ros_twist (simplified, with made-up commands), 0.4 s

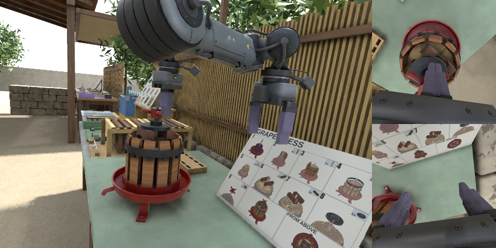R 377 -279 298, 0 0 -100, -14 -99 0, 94. L 221 -12 309, 0 0 -100, -87 -49 0, 0. Base. Camera -52 -630 396, 49 86 -18, 87 -48 9

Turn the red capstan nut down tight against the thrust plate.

right_twist: {linear: {x: 0.000, y: 0.000, z: 0.000}, angular: {x: 0.00, y: 0.00, z: 0.00}}
right_gripper: {position: 0.094}
left_twist: {linear: {x: -0.122, y: 0.072, z: -0.003}, angular: {x: 0.00, y: 0.00, z: 0.00}}
left_gripper: {position: 0.005}
cmd_vel: {linear: {x: 0.000, y: 0.000}, angular: {z: 0.000}}
